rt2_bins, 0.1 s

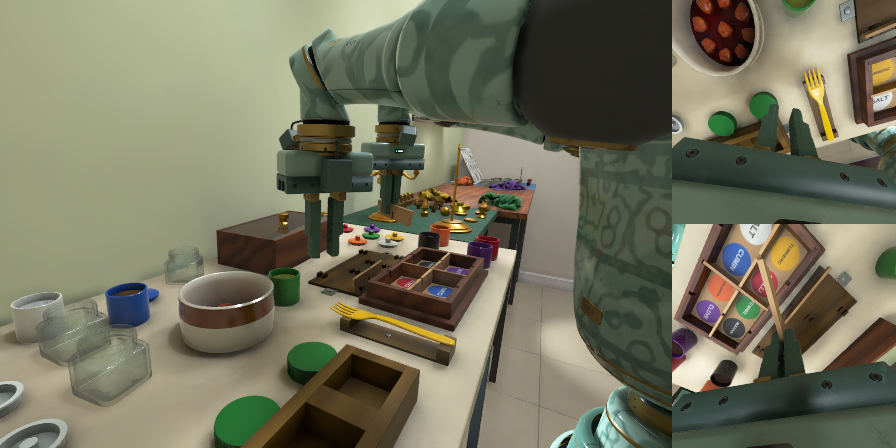R 489 -83 150, 0 -1 -100, 86 51 0, 4. L 560 161 135, 0 0 -100, -82 -58 0, 15. Base. Camera 464 578 265, 19 -96 -22, -98 -20 3

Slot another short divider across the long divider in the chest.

0 124 134 123 127 128 142 255 128 128 128 128 128 128 219 128 128 128
